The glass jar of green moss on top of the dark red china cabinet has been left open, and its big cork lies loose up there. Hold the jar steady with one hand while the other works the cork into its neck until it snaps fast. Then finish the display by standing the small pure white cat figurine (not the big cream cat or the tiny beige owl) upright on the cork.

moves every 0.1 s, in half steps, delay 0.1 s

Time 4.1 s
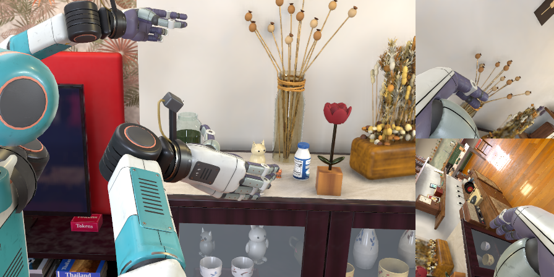C519 R516576458531508595586540469093t515481618i521612614m504613618r487613615l472611592e487593347 L484533551598518493492503400072t515494623i524407622m506407623r491469577l482468570e369567554

R509552586486470500500t500503502i500497501m500499500l500496503 L487550583507508530500t500505499r500500501
R507554586488470500500t500509503i500489504m500494502 L488550585507508530500m500498500
R502554587490470498500t500494497i500499501m500499501 L488550585507508530500m500499500
R498554589492470497500t500497498e516514549 L488552585507510530500
R492554588495470495500t500500499i500503499e514512551 L489552583507510530500
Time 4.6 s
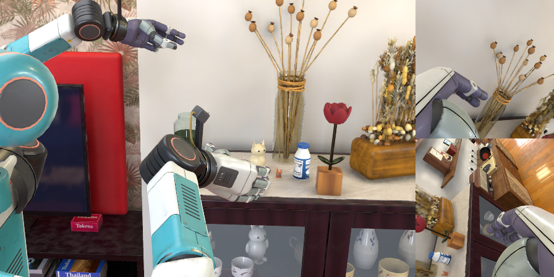C519 R516590482503518598592537490093t515483619i521608617m504610620r487611617l472607595e493598361 L481547574589544486482505402078t515499622i524406622m506406623r491469578l482468570e363572553

R488554587495470493500t500519504i500493502m500496501 L489550583507508530500
R486556587497470493500t500500499i500501500m501500500 L489550583507508530500
R483556584499472492500t500496499i500502499m500501500 L491552584507510530500
R477554583500472490500 L491552584507510530500
R472554585500474490500 L491552584507508530500
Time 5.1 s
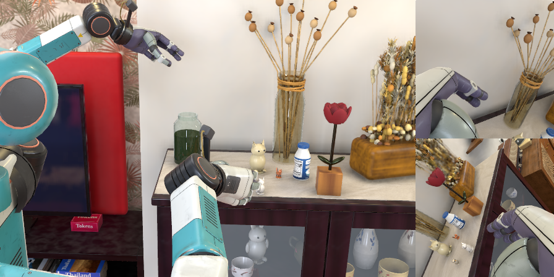C519 R511605506477521595594530516093t515485619i521608616m504610620r487611617l472607595e495605377 L478561597572567482471505404078t515499622i524406622m506406623r491469578l482468570e368573556

R468554584502474488500t500499500 L491552582507508530500
R464552583504476486500 L491552582507510530500e549502522
R461550581506478487500 L494554578507510530500e553508523
R457550580508478485500 L499560573507510530500
R455546578509480483500 L505568558508508526500
